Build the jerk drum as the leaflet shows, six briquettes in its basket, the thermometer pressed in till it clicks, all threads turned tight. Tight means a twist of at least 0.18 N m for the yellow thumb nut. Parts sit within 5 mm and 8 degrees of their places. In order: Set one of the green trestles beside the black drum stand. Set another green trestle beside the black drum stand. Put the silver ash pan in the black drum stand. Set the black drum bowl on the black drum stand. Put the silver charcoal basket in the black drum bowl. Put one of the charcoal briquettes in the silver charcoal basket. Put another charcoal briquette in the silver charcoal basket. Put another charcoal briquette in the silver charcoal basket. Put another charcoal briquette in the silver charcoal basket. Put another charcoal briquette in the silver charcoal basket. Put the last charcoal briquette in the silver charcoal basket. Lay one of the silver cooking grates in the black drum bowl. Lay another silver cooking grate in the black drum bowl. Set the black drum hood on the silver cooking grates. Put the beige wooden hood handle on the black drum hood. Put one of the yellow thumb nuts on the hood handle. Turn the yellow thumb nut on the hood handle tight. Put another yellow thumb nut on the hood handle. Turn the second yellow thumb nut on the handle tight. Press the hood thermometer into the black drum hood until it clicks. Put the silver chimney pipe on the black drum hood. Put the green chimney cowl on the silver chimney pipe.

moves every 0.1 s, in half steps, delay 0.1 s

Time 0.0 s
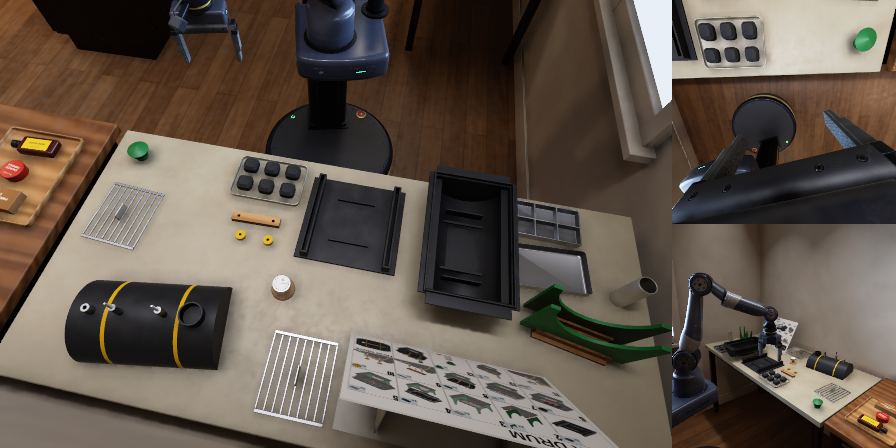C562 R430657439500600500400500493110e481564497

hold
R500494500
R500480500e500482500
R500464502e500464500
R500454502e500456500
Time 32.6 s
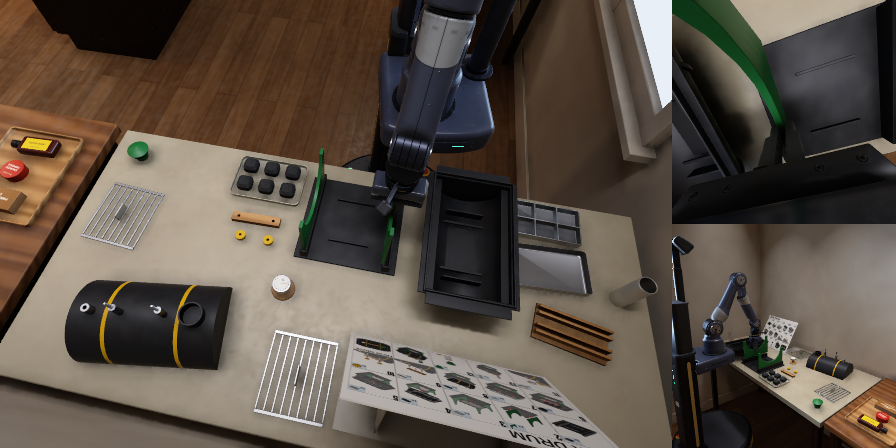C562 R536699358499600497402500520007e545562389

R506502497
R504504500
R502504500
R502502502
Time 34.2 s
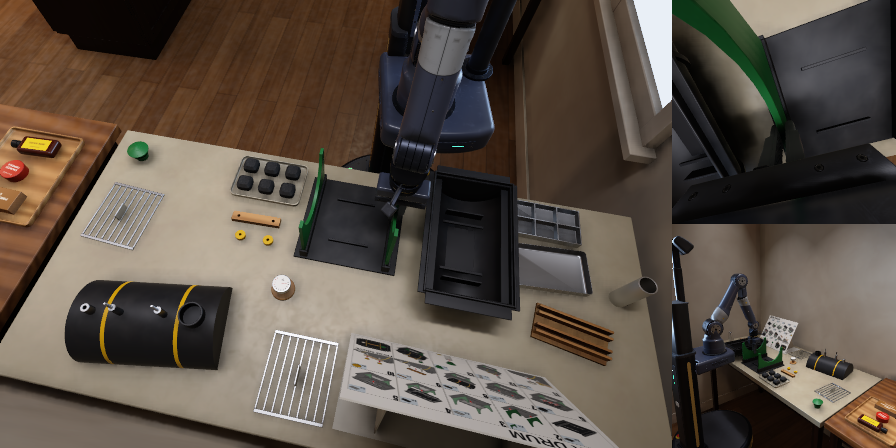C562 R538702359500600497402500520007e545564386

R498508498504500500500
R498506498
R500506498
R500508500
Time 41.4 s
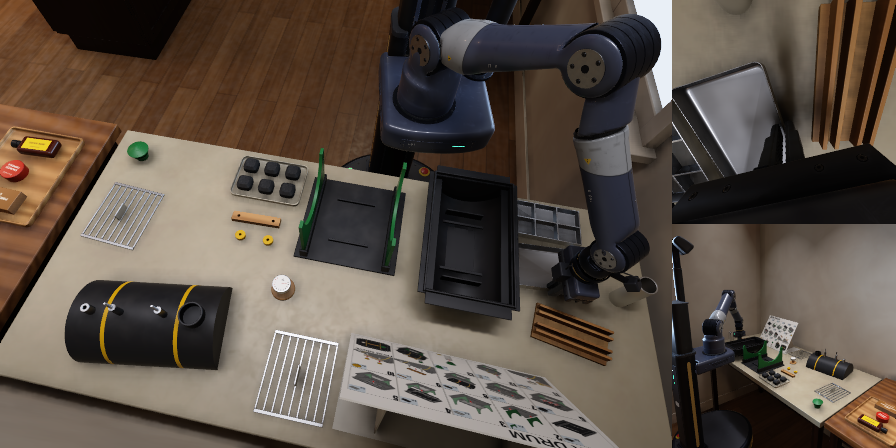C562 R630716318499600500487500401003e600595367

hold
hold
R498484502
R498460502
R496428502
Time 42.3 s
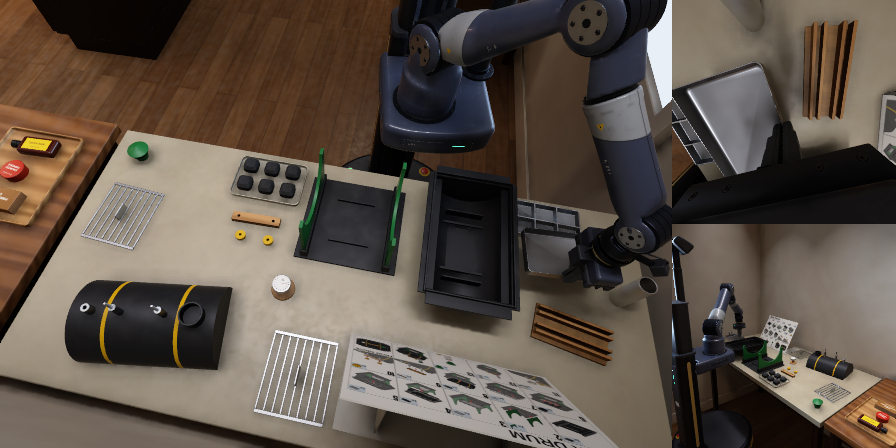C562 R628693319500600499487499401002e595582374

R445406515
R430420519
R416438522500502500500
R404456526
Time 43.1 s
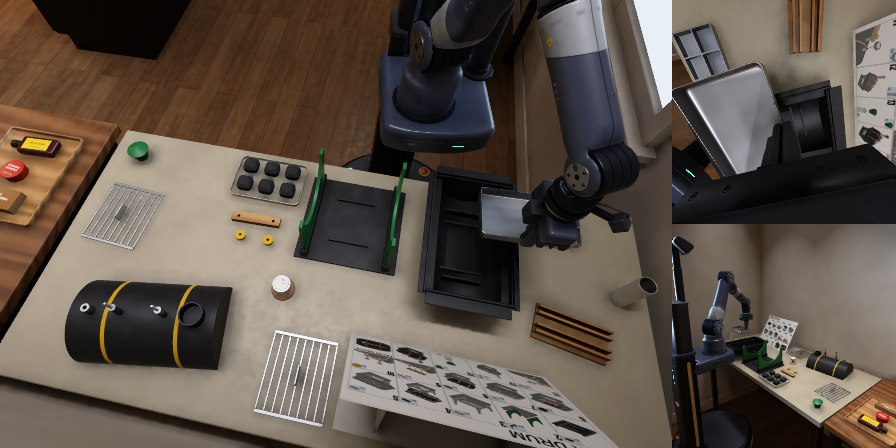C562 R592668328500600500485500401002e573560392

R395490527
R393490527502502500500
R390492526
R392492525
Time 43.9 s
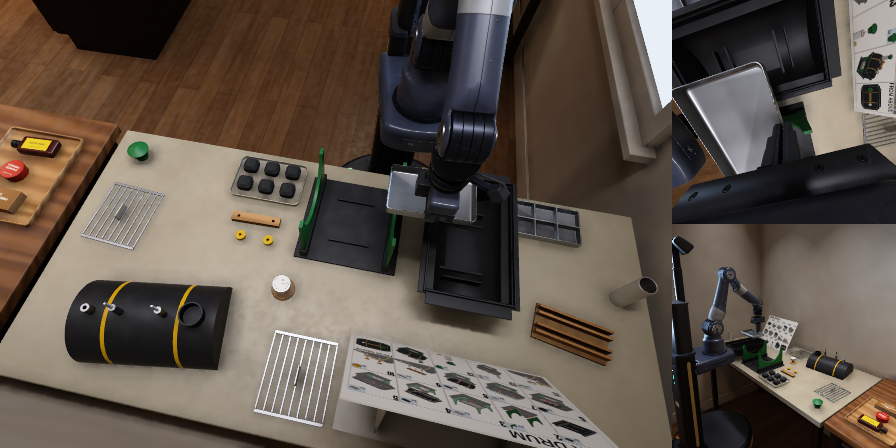C562 R545666339500600500482500402002e555554404

R392510525
R394520525
R398534525
R414554523500502500500
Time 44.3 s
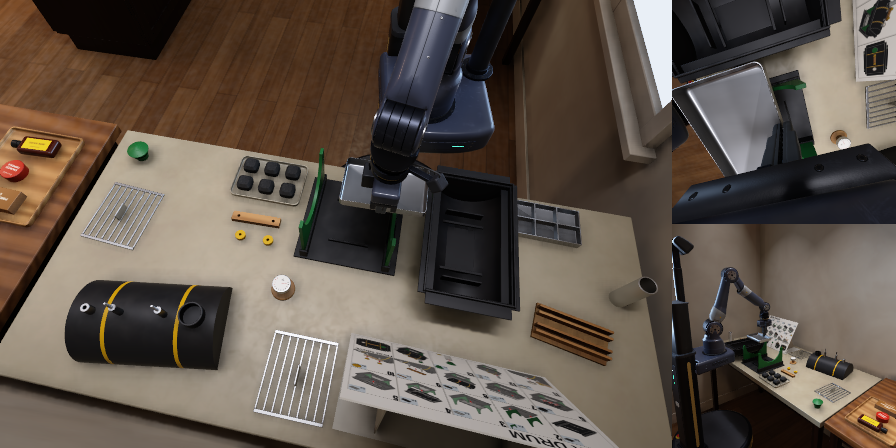C562 R522669345500600500482500402002e547554405

R436578518
R461596513500502502500
R485604508
R497600504502502500500
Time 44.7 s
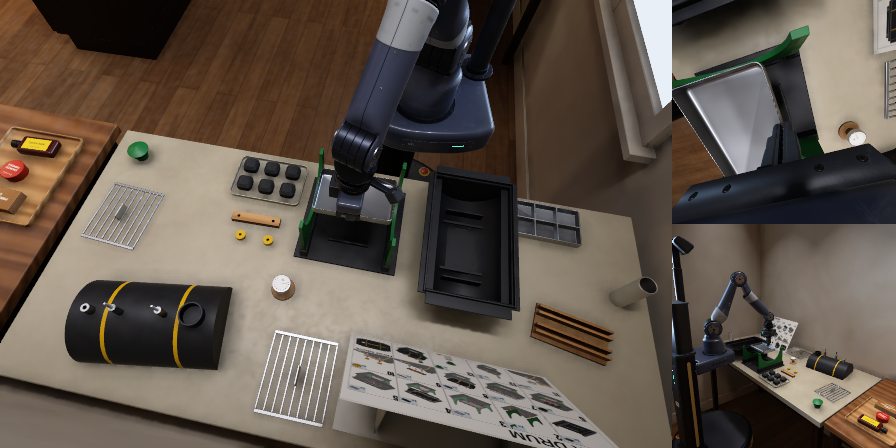C562 R510687349500600499481499402002e536560396

R500584502
R502558500
R502528500
R502508502
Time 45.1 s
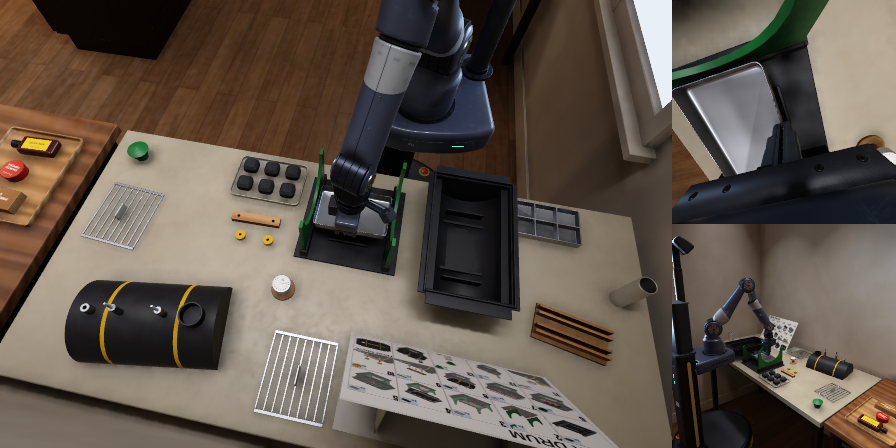C562 R510704349500600500480500402002e529570384

hold
hold
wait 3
R502498500
hold
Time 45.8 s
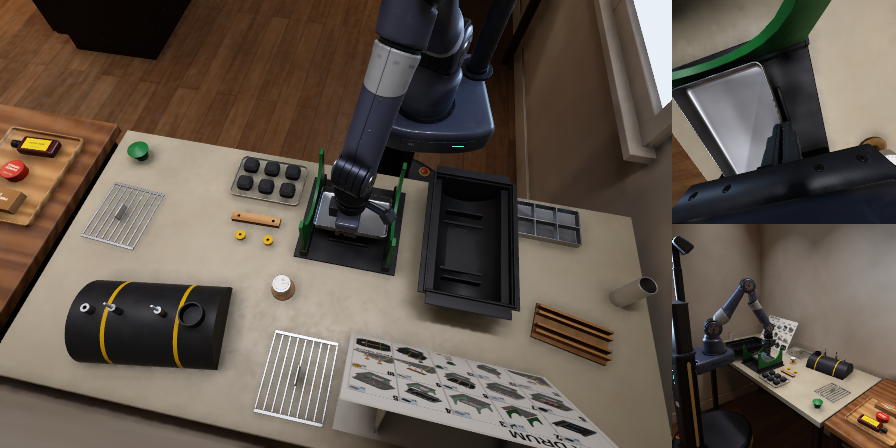C562 R510704349500600500480500402002e529571383

hold
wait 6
R500516502
R500534504502502500500
R500538502
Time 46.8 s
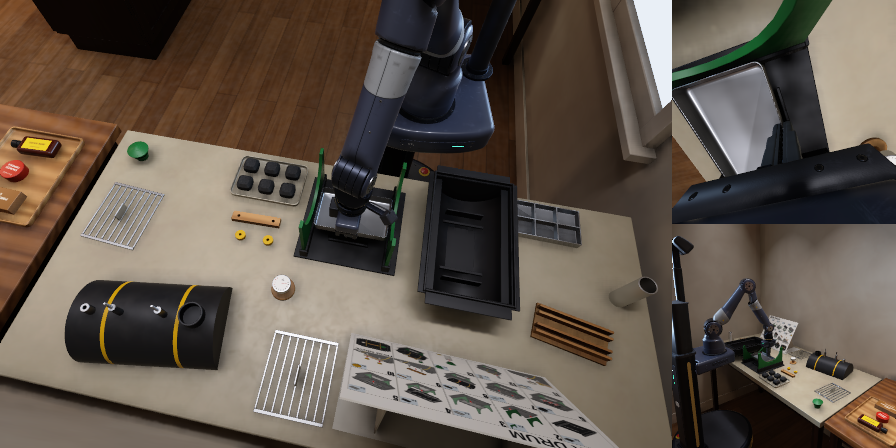C562 R511706349500600500480500402002e529572382

R500534502
R502526502
R500516502
R500508502
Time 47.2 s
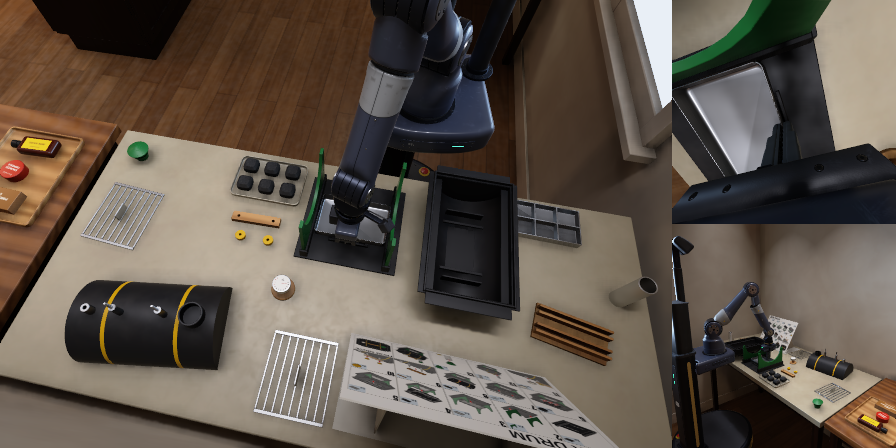C562 R511714349500600501479501402002e526577377

hold
hold
R500498500
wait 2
R500498502
R500500502500500500514
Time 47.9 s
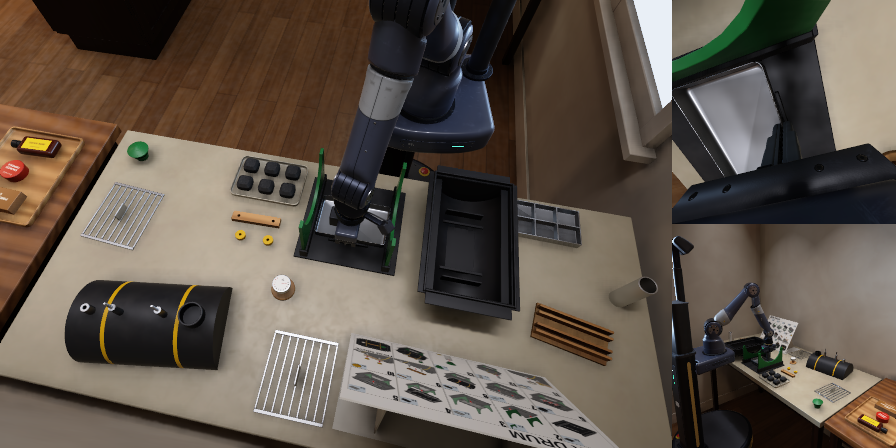C562 R511714349500600501479501402002e526578377

hold
hold
hold
R500498502
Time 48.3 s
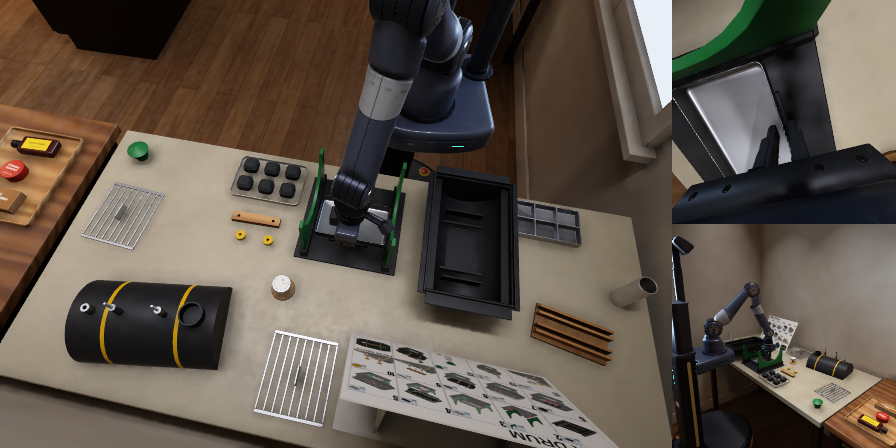C562 R511714349500600501479501402016e526578377

R500480500
R502456500
R508430497
R515408492
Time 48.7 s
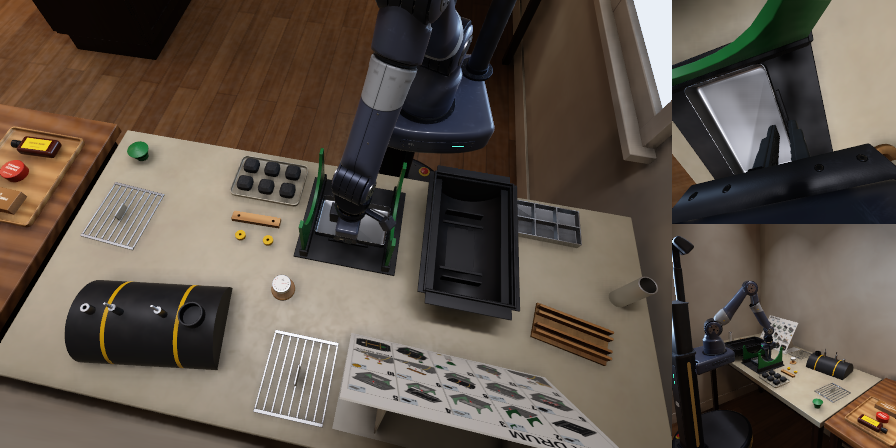C562 R511708349500600501479501402016e527574380

R524400485
R534400480500498500500
R545408476
R557414473
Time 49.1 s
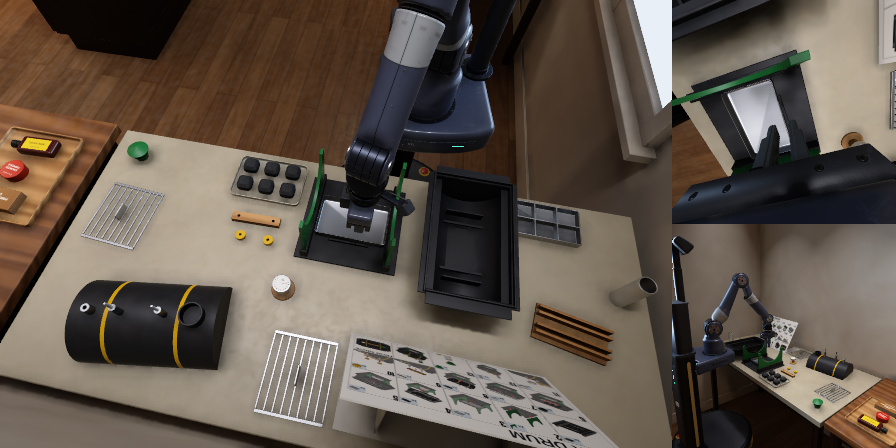C562 R517686345500600500480500402016e537563391

R571430469
R584450465
R594474462
R598496460
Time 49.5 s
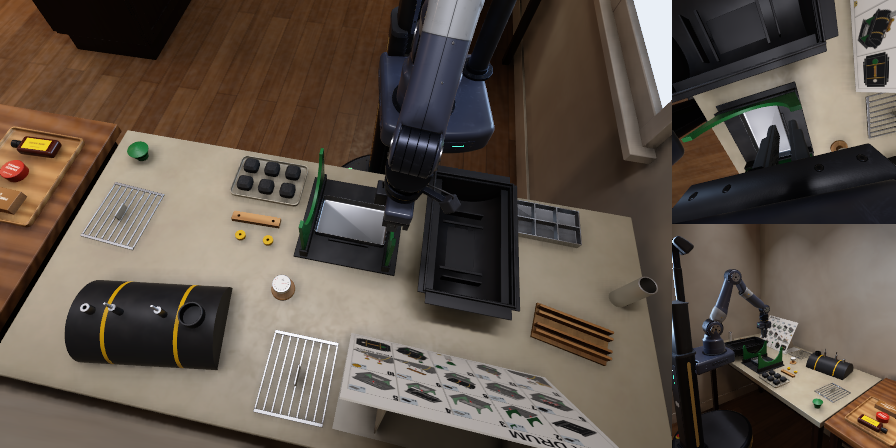C562 R534673338500600500480500402016e548557398

R598514462
R596524462
R596532464
R594538464
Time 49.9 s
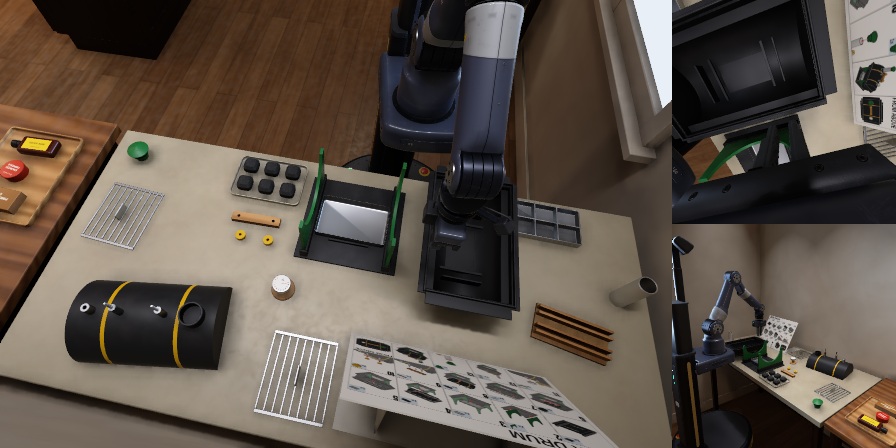C562 R556676329499600501480501402016e556559392

R583542470
R571542473
R548534482498500498500
R525524491
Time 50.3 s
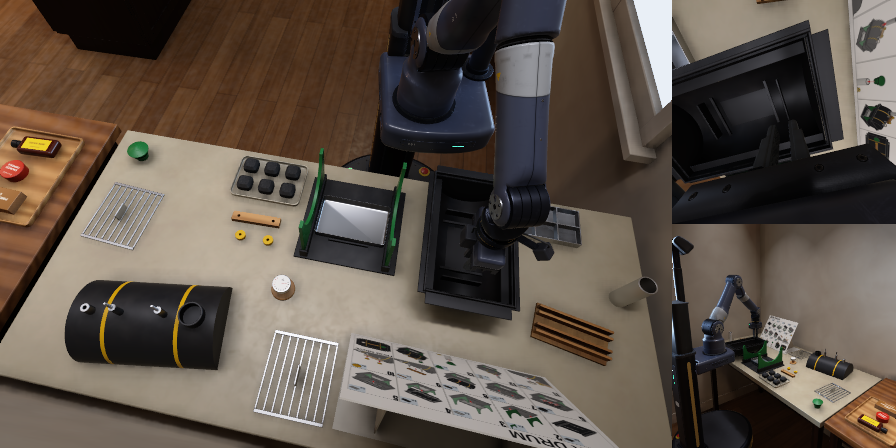C562 R573685322500600501480501402016e565566382

R508510499
hold
hold
hold
hold
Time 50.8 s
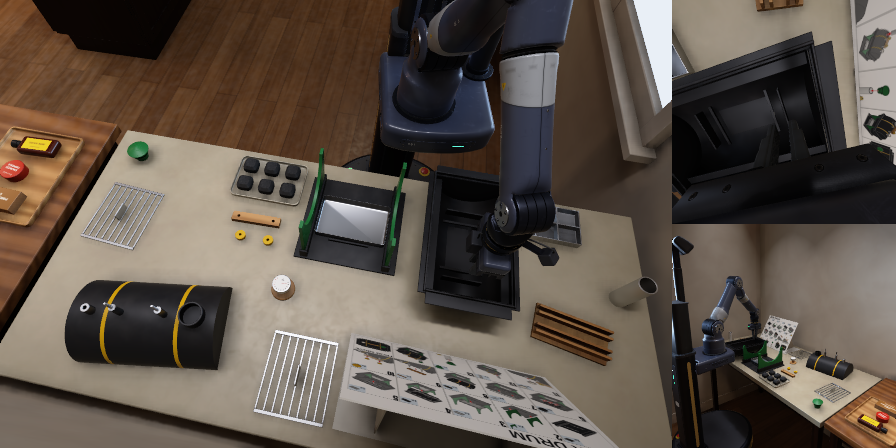C562 R575688321500600500480500402016e566568379

hold
hold
R496500502
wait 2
R498498502
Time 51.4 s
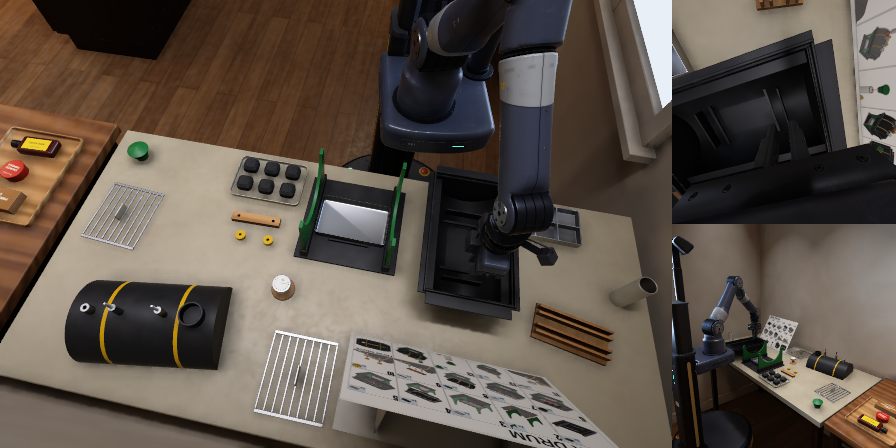C562 R575688322500600500480500402016e566568379

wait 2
R500512502
R500532502
R500552500
R502566500500498502500
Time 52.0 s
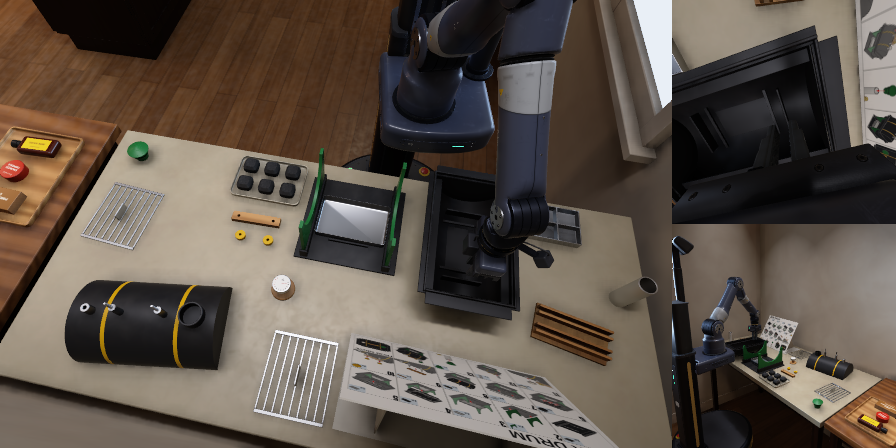C562 R575693322500600500480500402016e567569377

R502564502
R500556502
R498548502
R498544500
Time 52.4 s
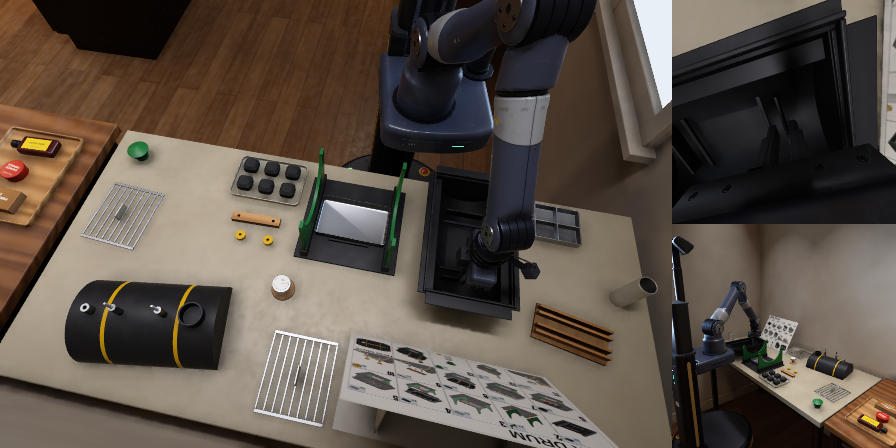C562 R576706322499600500481500402016e568577369

R498532502
R498516502
hold
R500500500
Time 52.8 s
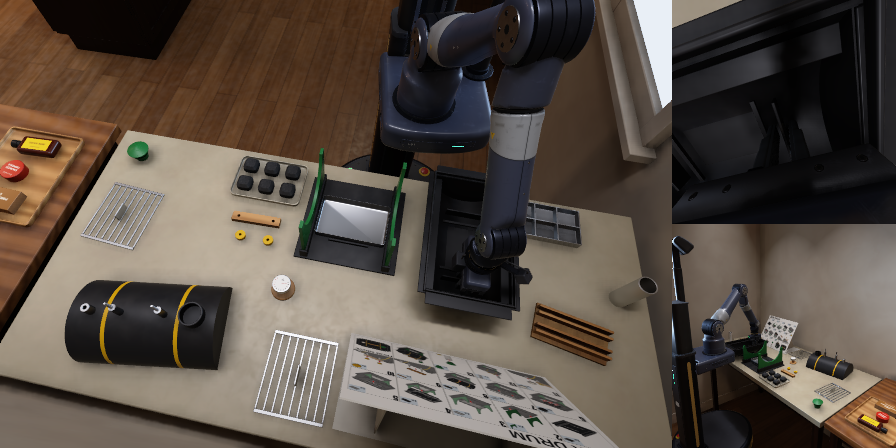C562 R575712322499600500481500402016e569582365

hold
hold
R498498502500500500484
hold
hold
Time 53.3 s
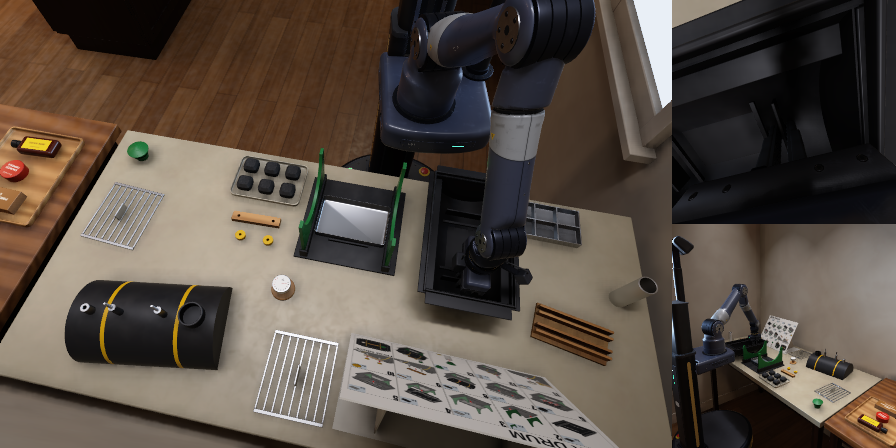C562 R575712322499600500481500402006e569582365

hold
hold
R498488502504500498500
R499472504512500497500
R497450504516506496500
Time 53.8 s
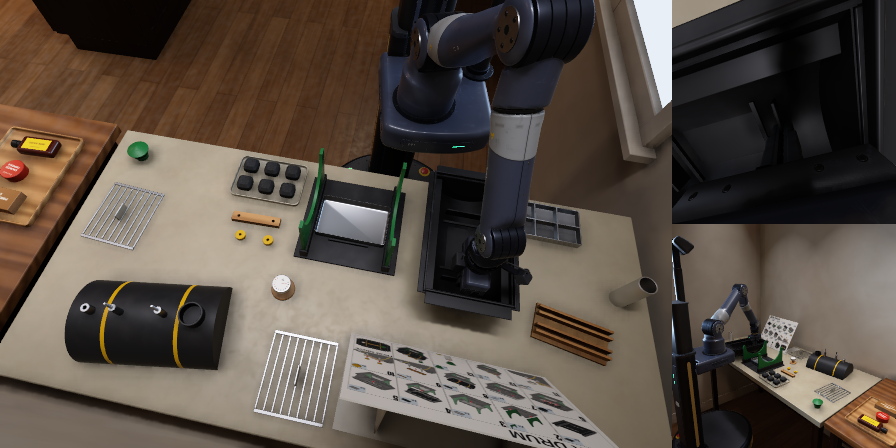C562 R575712322499600501481501402004e569582365

R493432505514516496500
R479414511510526497500
R464392517508532497500
R452390522508536497500
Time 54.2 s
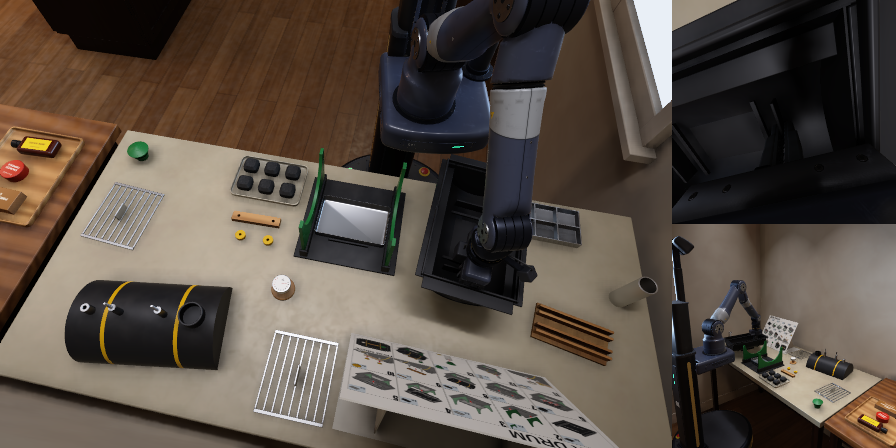C562 R572698323501600504466504406005e566575371

R447398525510536497500
R441408527508536497500
R435412530505536495500
R430418535505536495500
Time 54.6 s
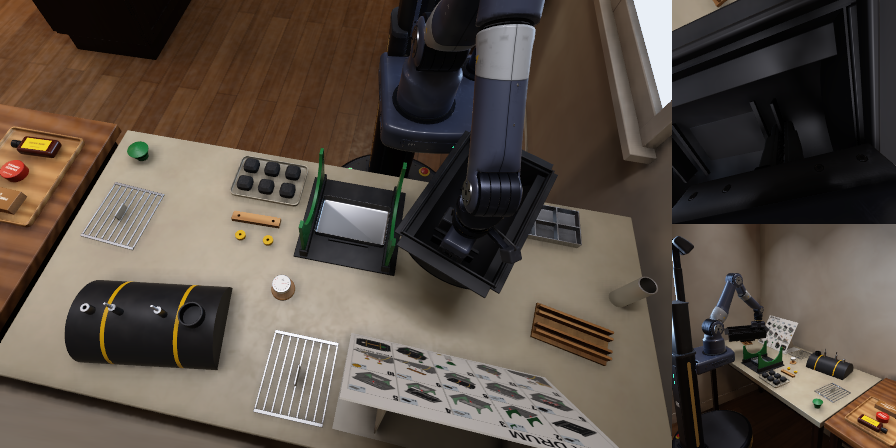C562 R560678328502600504441504419005e559563386

R424424540507536495500
R421432542507536495500
R417440545507536493500
R413450549505536493500
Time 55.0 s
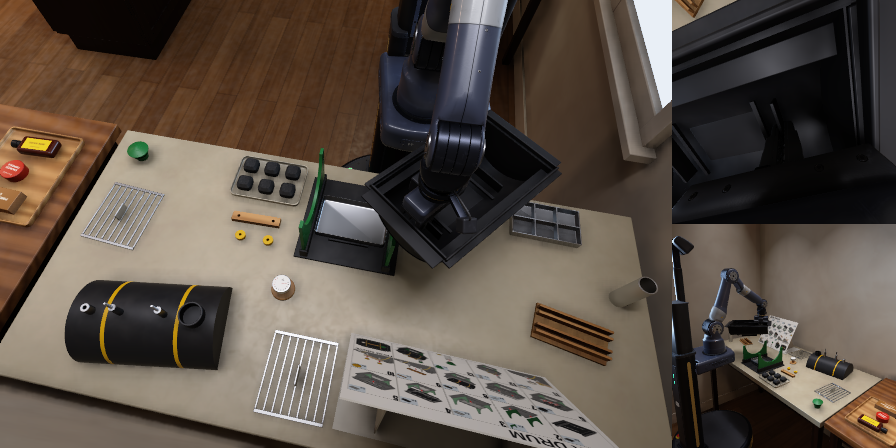C562 R543663336504600503420505440005e553555400

R412458551505538493500
R412472551505538493500
R412484553505536493500
R412500553503536494500
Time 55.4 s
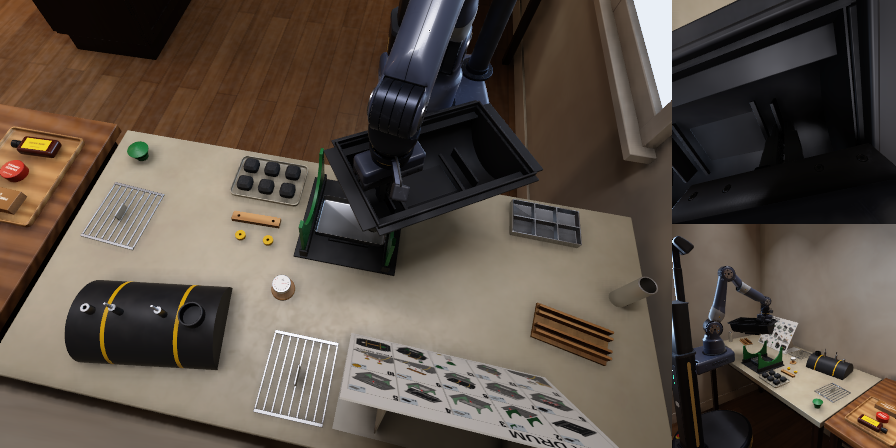C562 R523657347505600502406505466005e549552410

R414512553503536492500
R418528554503536492500
R420538552501536492500
R427548547501536490500
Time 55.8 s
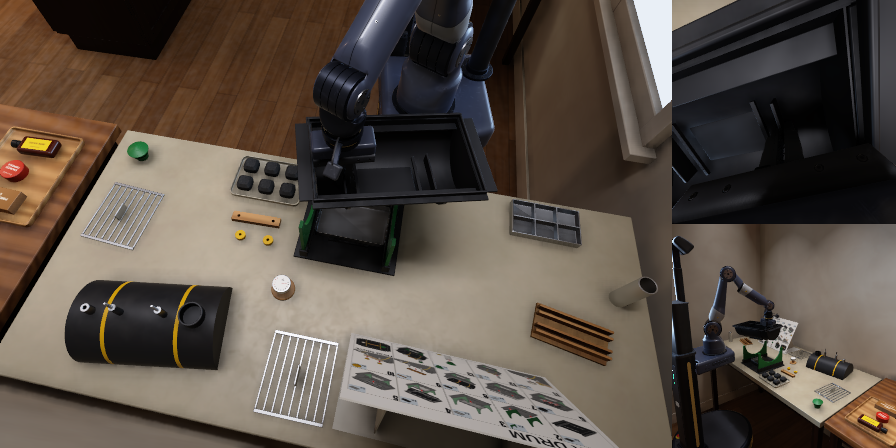C562 R504663358504600500400504494005e542553412

R437556542501536490500
R457570529501528490500
R482580516501516490500
R497582506501508488500
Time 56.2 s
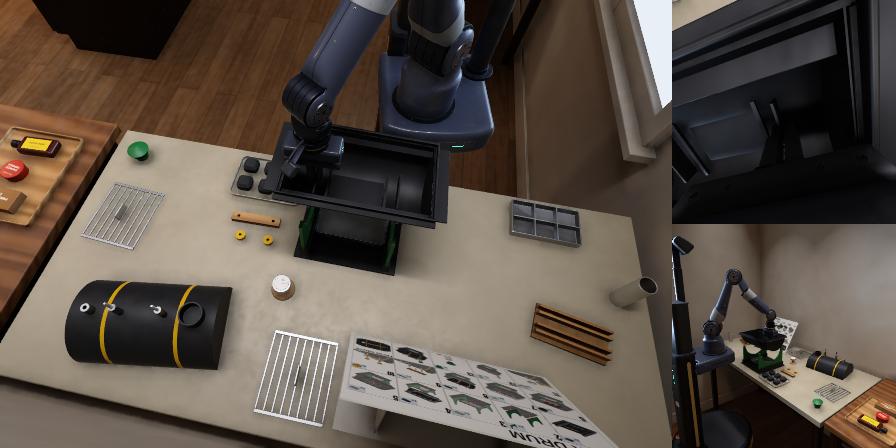C562 R491679366503600499402503518005e532557408

R502570502
R506544501
R506516501
hold
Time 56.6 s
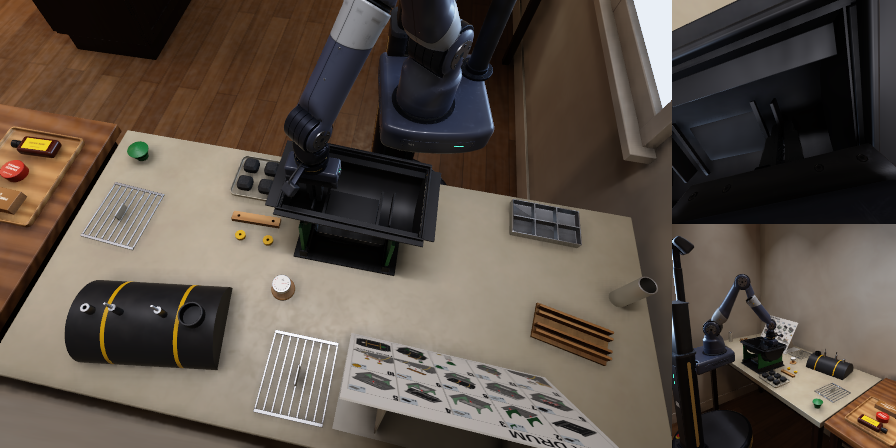C562 R491693366503600500402503520005e522564400

R502490502
R502490502497500488500
R504490501496500486500
R504490501498500486500
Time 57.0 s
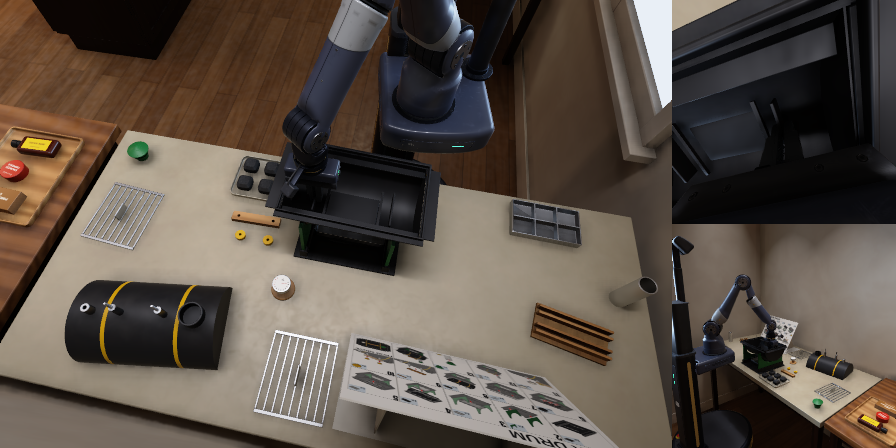C562 R491694366505600499402505520005e521565399

hold
R502490502499500488500
hold
hold
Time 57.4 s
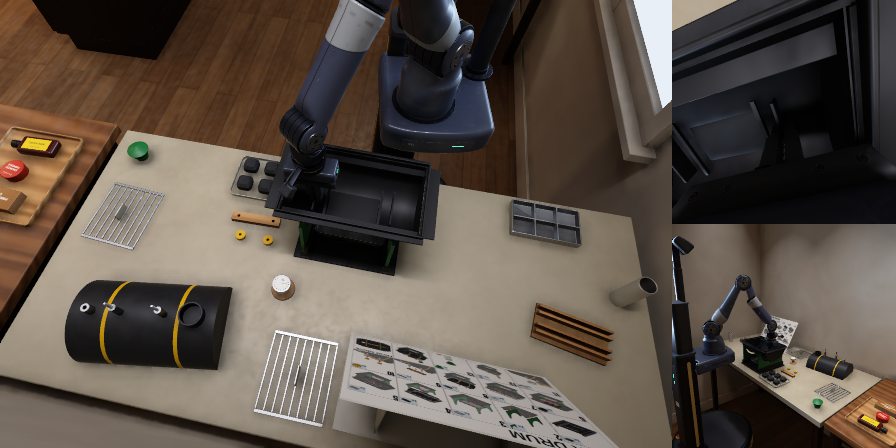C562 R491694366508600499402508520005e520565399

hold
hold
R506488501
R508488503
R508490503499500488500
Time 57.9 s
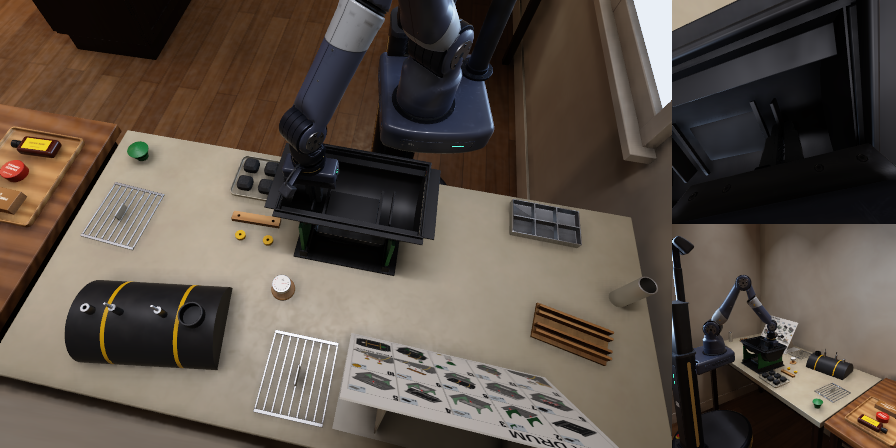C562 R491694366507600499402507520005e520565399

hold
hold
hold
hold
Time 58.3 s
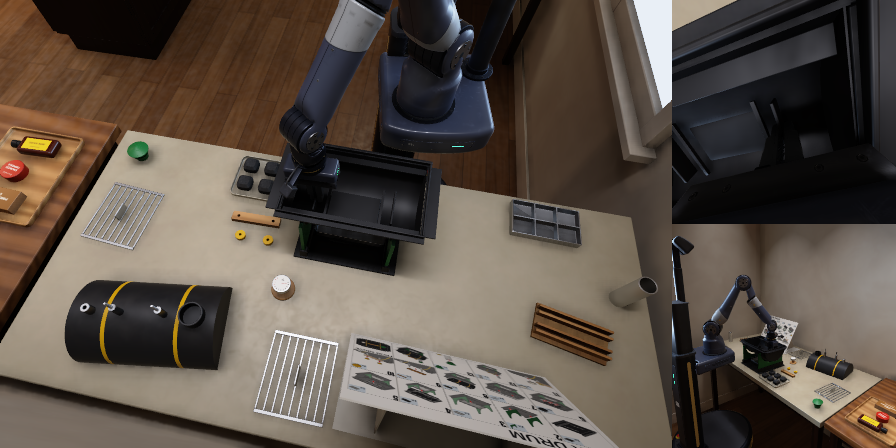C562 R492694366508600499402508519005e520565399

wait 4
R500490502499502494500
R499490504500502496500
R502492504500500496500
R504494501500498496500
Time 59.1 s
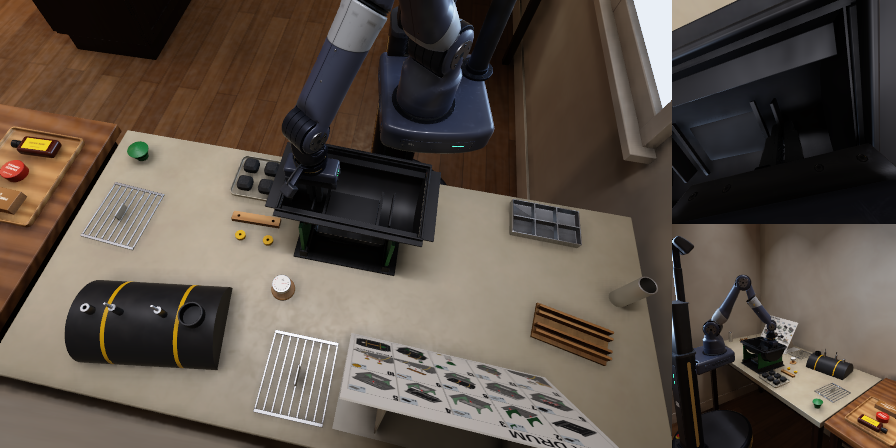C562 R491694366505600500402505520005e521565399

R508496501
R512496501
R508500501498502486500
R504508501496502484500
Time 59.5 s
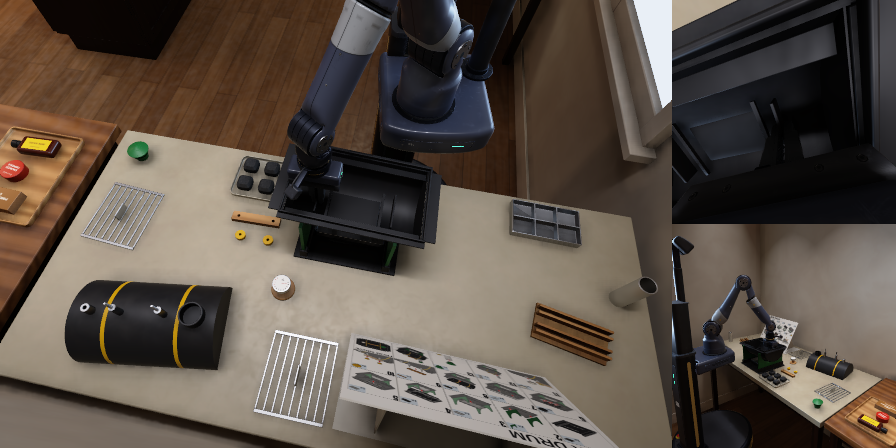C562 R492696366503600500402503520005e521565398

R500510502496500484500
R499508504
R499500504500500498500
R500496502501500506500
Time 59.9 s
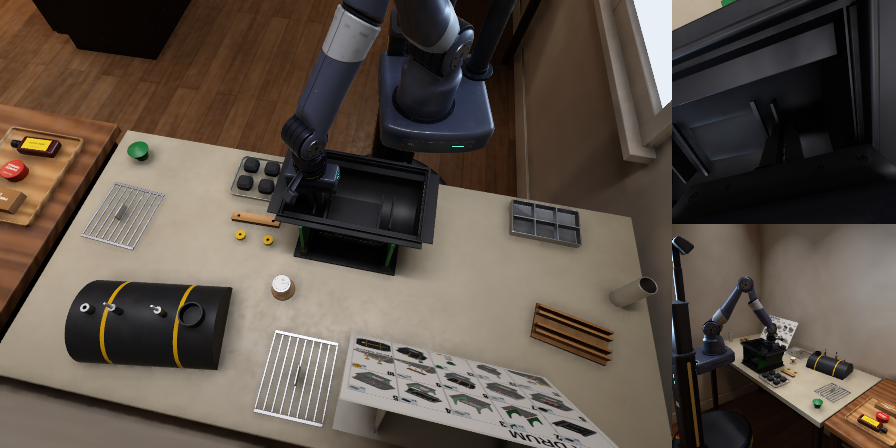C562 R492699366508600499402508520005e518568397

hold
hold
hold
R500490502499500490500
hold
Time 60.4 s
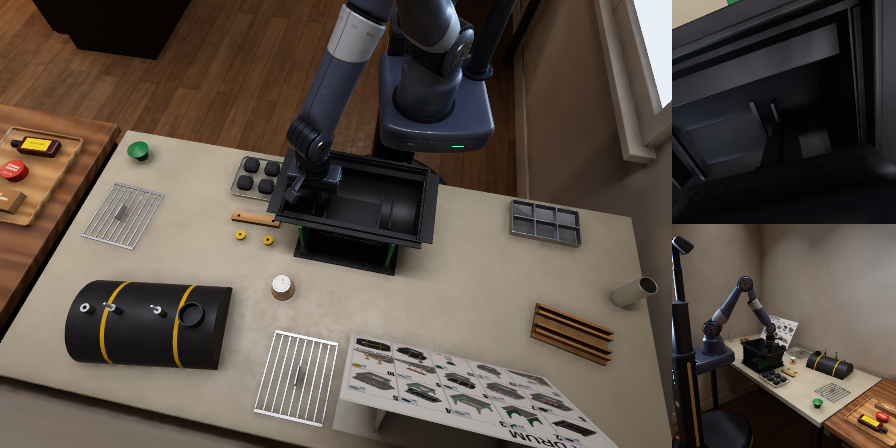C562 R491699366503600500402503520004e519567396

hold
R502490500
R500488502497500490500
hold
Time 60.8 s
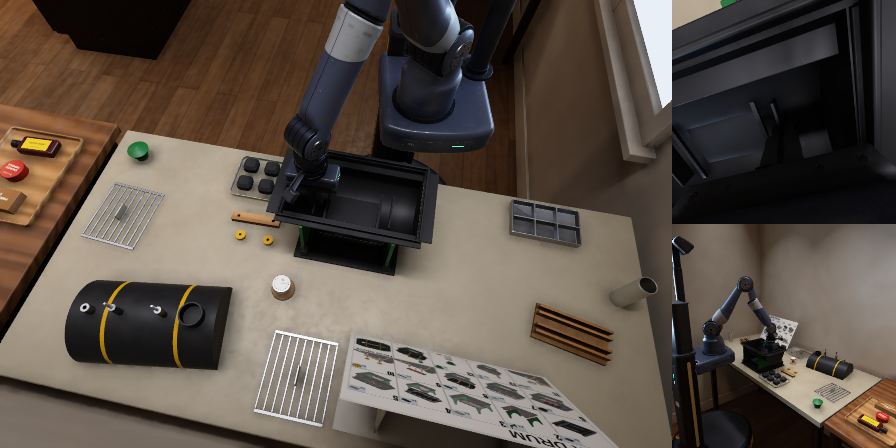C562 R491699366505600500402505520004e518567397

hold
hold
hold
R502502500500500504511
hold
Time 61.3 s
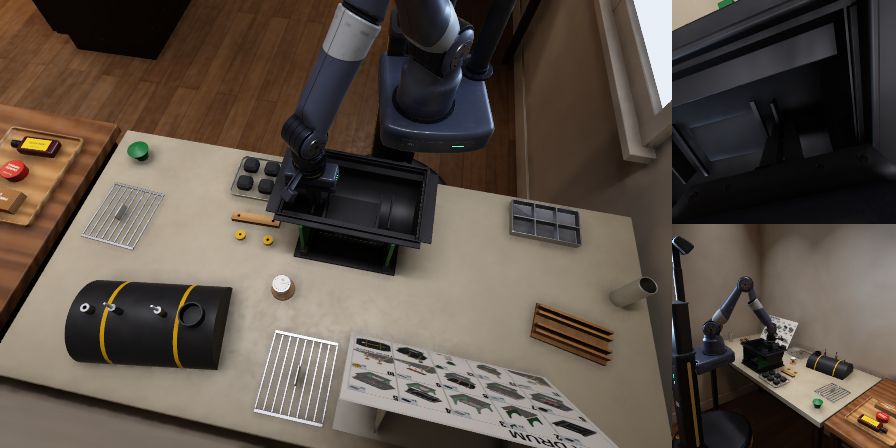C562 R491699367507600499402507520005e518567397

R504498501
hold
R502488502500500504500
R504468501501500508500
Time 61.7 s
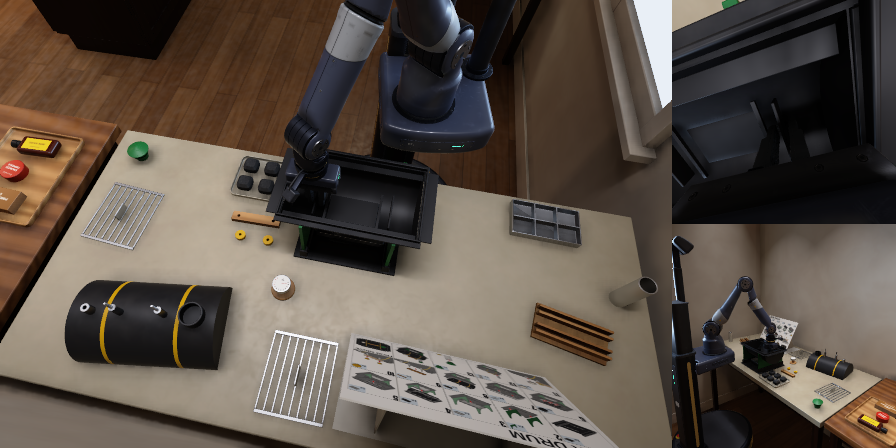C562 R491699366504600499402504520016e519567397

R506440501
R502414500
R508400499502496500500
R524400497502492500500
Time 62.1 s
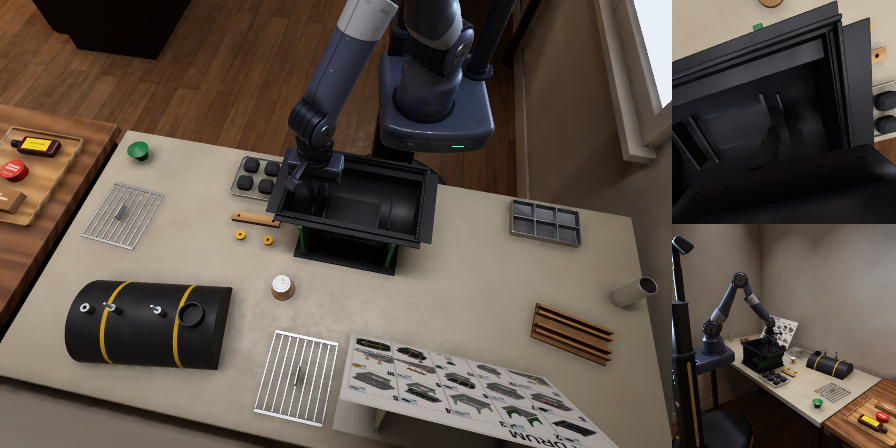C562 R492687366501600500402501520016e527560403

R548412496500484500504
R572434495500476500500
R592452493500468500500
R600466492500466500500
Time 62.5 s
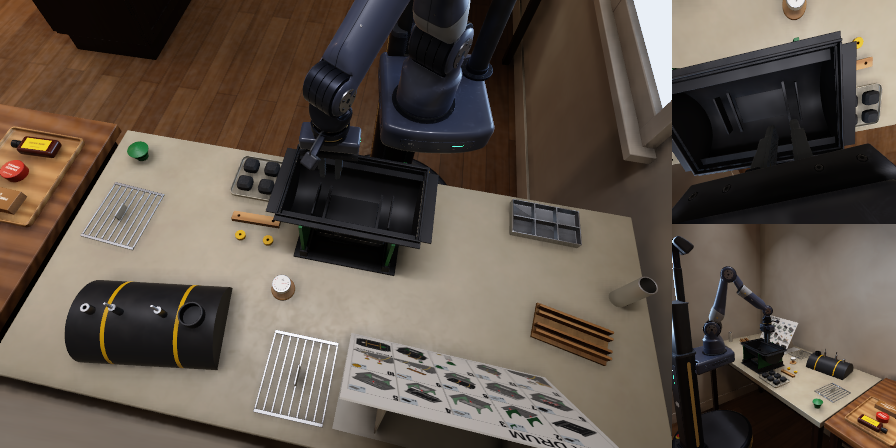C562 R502668366500600500400500508020e541553414

R604474493500464498500
R604480495500464498500
R604490497500464498500
R607498499500462498500
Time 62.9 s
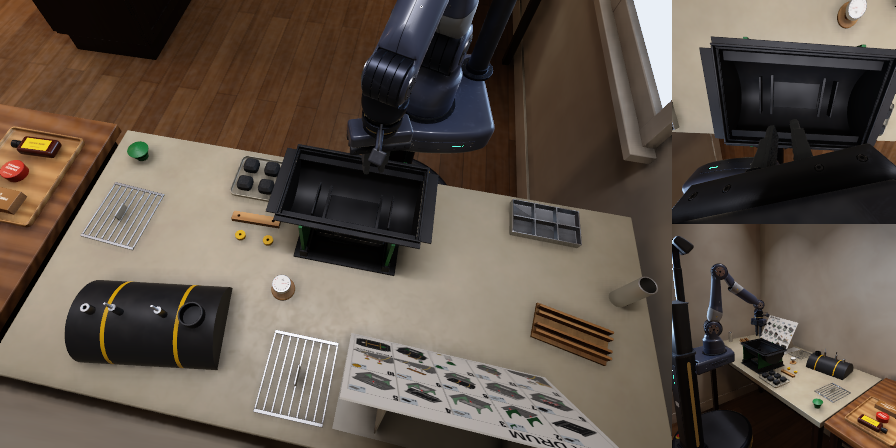C562 R524661364500600500402500482020e553549422

R605506501500464500500
R605512503500464500500
R605520503500466498500
R605528503500468498500
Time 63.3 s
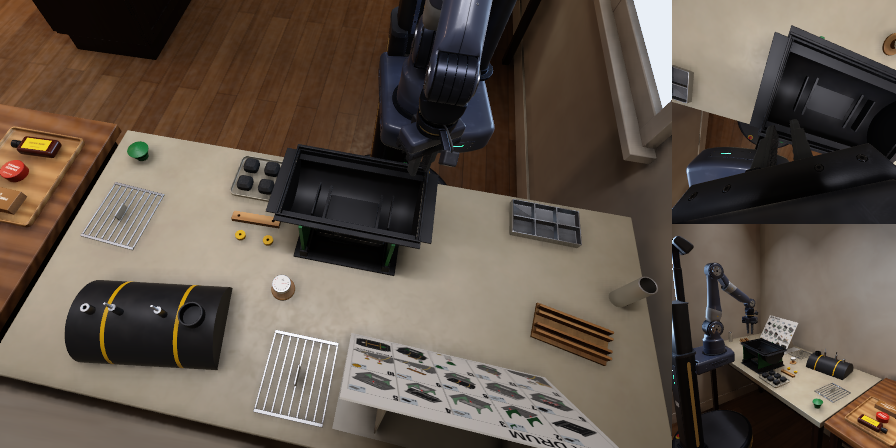C562 R547662364499600501411499455020e558549427

R603532501500468498500
R601536502500470498500
R601538500500470498500
R601540500500470498500
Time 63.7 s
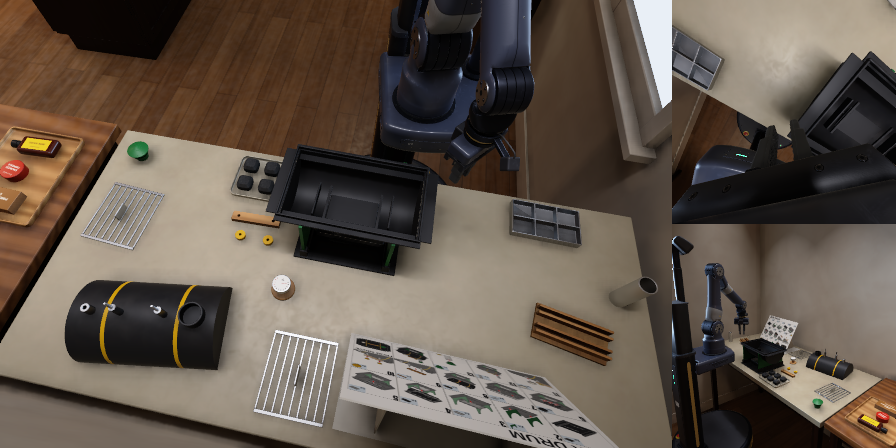C562 R570669365499600500424499435020e561549422

R600542498500472498500
R600546498500474498500
R598546498500474498500
R597546498500474498500
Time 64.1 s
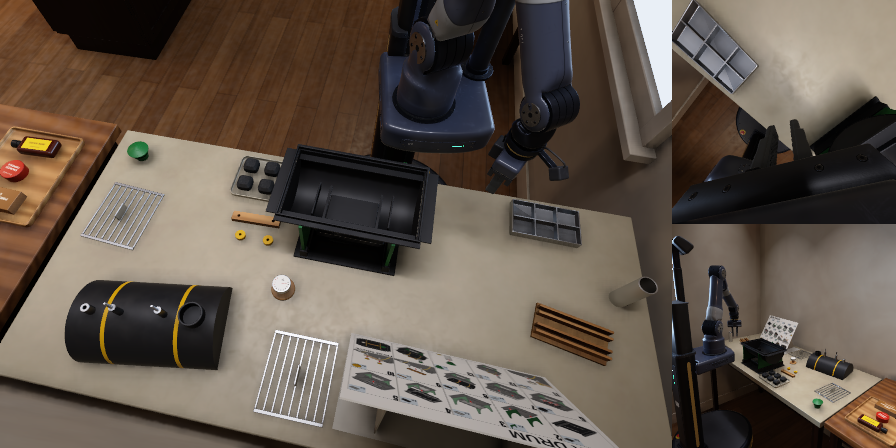C562 R592678365499600500439499420020e570552411

R596546496500474498500
R598550496500474498500
R596552496500474498500
R594552496500476498500
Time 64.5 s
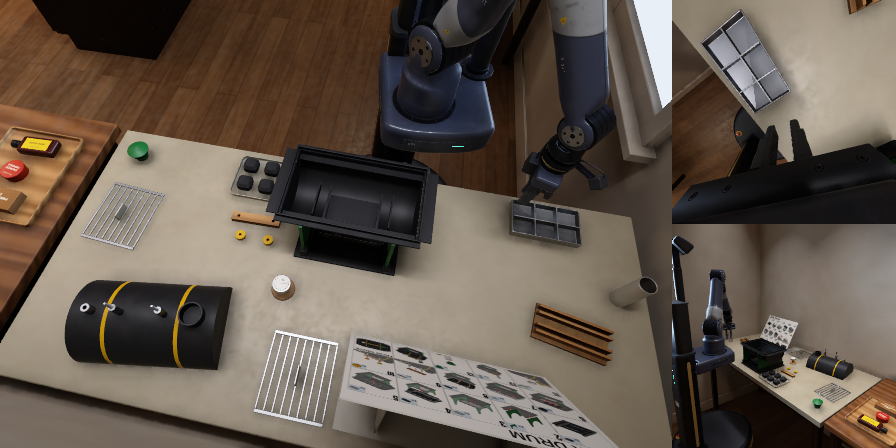C562 R614688364499600500456500410020e585559401

R588552497500476498500
R576548497500476498500
R556540497500482498500
R530526500500490498500
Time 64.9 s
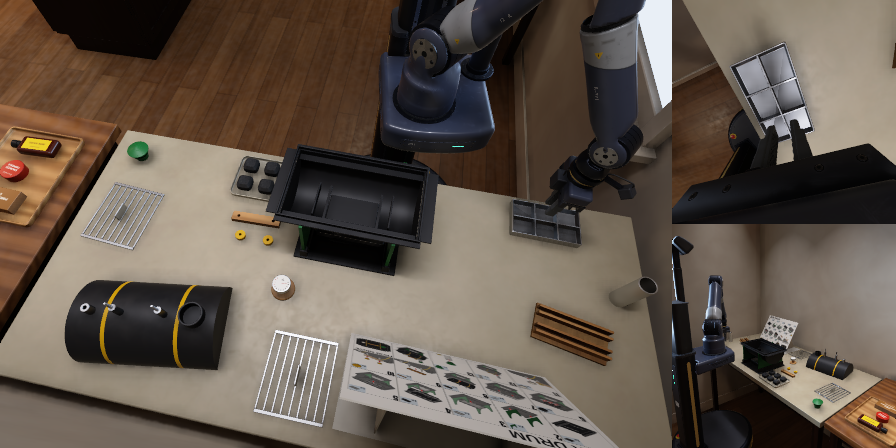C562 R633699363499600500474500403020e600569395

R510512501500496498500
R502504500
hold
hold
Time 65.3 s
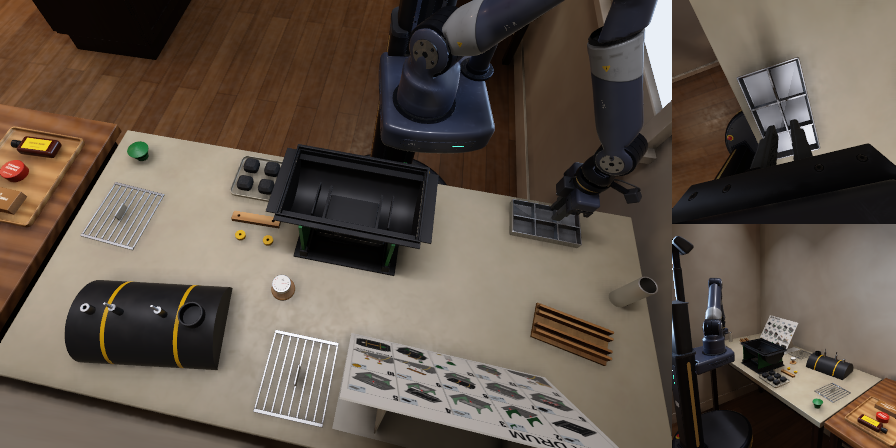C562 R637703363500600500479500402020e604572393

hold
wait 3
R494498501
R492498499
hold
